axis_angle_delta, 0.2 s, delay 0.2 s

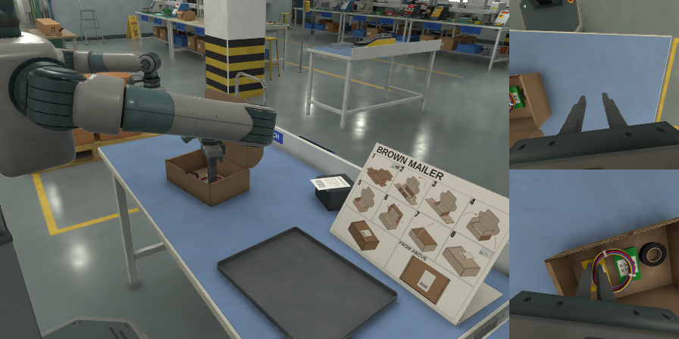R 559 -68 34, 0 0 -100, 39 92 0, 11. L 571 330 142, 0 -1 -100, -3 100 -1, 40. Base. Camera -145 -1063 684, 61 67 -43, 74 -67 1

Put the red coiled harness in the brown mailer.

right position: 0.0 -0.1 -0.1; rotation: -0.59 0.81 -0.02 0.2; gripper: 2.3
left position: 0.0 0.0 0.0
base: 0.0 0.0 0.0
